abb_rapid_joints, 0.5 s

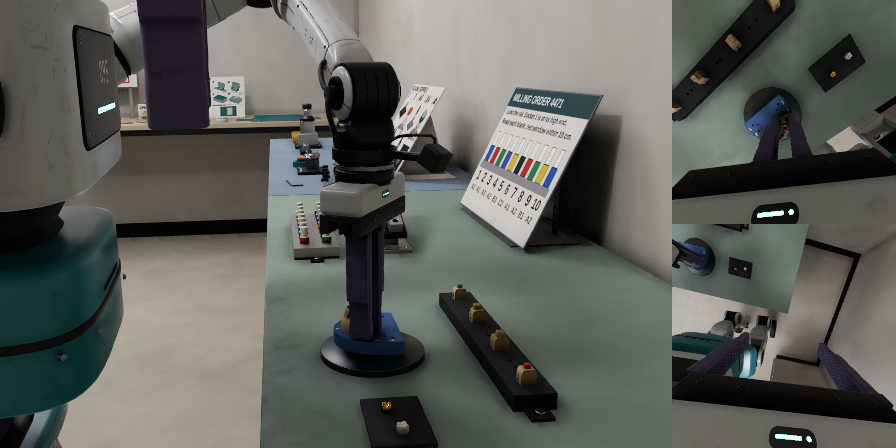R joints 156 68 -102 124 -39 115 -115, 231 -286 323, 0 0 -100, 0 -100 0, 128. L joints 121 13 -127 106 -65 57 39, 401 52 49, 0 0 -100, -59 -81 0, 17. Torso joints 353. Base. Camera 246 -646 336, 17 96 -23, 98 -18 -2
T_ROB_R: MoveAbsJ [155.8,67.9,-101.7,123.7,-39.3,115.3,-114.6], vmax, fine, tool0;
T_ROB_R: g_MoveTo 128.0;
T_ROB_L: MoveAbsJ [120.7,13.1,-126.7,106.1,-64.7,57.1,39.4], vmax, fine, tool0;
T_ROB_L: g_MoveTo 17.1;
Set_torso [353.0];
Set_base [0.0,0.0,0.0];

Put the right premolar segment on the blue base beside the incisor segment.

T_ROB_L: MoveAbsJ [120.7,13.2,-126.7,106.1,-64.6,57.2,39.4], vmax, fine, tool0;
T_ROB_L: g_MoveTo 32.1;
